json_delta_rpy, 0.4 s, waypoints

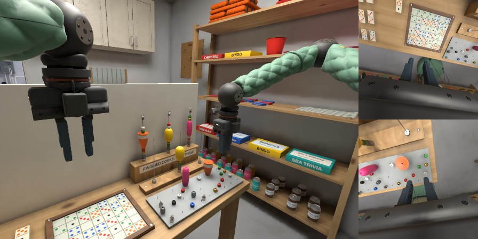R 595 -76 132, 0 0 -100, 5 -100 0, 28. L 568 410 257, 0 0 -100, 5 -100 0, 24. Camera 215 438 401, 77 -58 -25, -60 -80 3

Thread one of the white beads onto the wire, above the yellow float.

{"right": {"position": {"x": -21.3, "y": -25.3, "z": -67.2}, "rotation": {"roll": 0.0, "pitch": -0.1, "yaw": 0.0}, "grip": 0.21}, "left": {"position": {"x": 0.4, "y": 0.2, "z": -0.1}, "rotation": {"roll": 0.1, "pitch": 0.0, "yaw": 0.0}}}
